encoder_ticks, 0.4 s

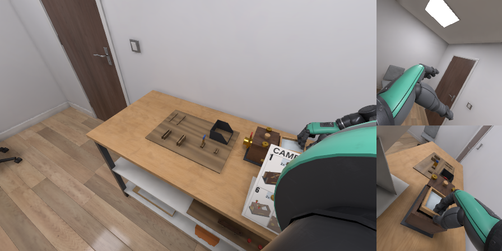R joints -13 60 42 40 92 -89 -93, 219 -701 151, 2 9 -100, 87 49 6, 3, tips 16 37 125, 24 55 126, 7 55 125, -10 43 56, -22 41 51. L joints 22 44 54 115 82 -73 47, 381 459 682, 69 -71 -15, -69 -58 -44, 96, tips 15 12 123, 21 -106 124, 4 -106 125, -13 -107 122, -28 -104 102. Torso joints 418. Base. Head -30 41. Camera 76 -42 665, 65 -37 -66, -50 -87 0
1899,2734,2530,2500,3095,1031,989,3,16,37,125,24,55,126,7,55,125,-10,43,56,-22,41,51,2295,2548,2658,3356,2976,1212,2586,96,15,12,123,21,-106,124,4,-106,125,-13,-107,122,-28,-104,102,418,0,0,2048,1709,2515

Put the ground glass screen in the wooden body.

1849,2690,2591,2560,3098,1060,960,0,18,50,120,22,47,124,6,47,122,-10,43,56,-21,41,51,2295,2548,2657,3356,2976,1213,2587,96,15,12,123,21,-106,124,4,-106,125,-13,-107,122,-28,-104,102,418,0,0,2048,1711,2514
